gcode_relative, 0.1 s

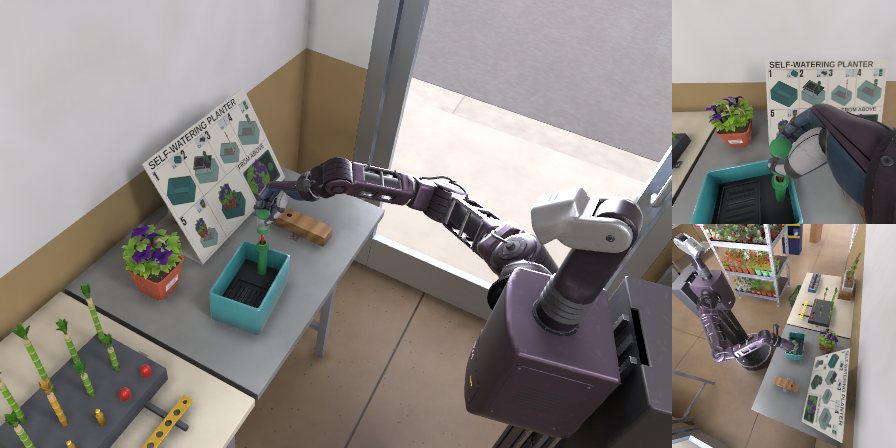R 602 -290 229, 36 52 -78, 82 -57 0, 22, tips 13 21 105, 18 55 105, 3 56 105, -10 50 103, -23 51 92. Base. Camera 315 554 1084, 10 -71 -69, -96 -24 11

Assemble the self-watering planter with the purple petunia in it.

G91 G1 X0.2 Y0.2 Z-1.8 A0.0 B0.0 C0.0 S7.8
